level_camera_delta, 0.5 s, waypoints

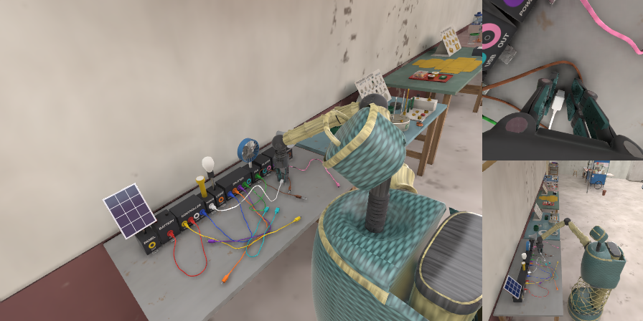R 109 955 1309, 1 100 0, 93 -1 -36, 27. Base. Camera 976, -7 52 85, 99 14 0

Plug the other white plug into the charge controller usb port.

R500499501500500500475 B500500500
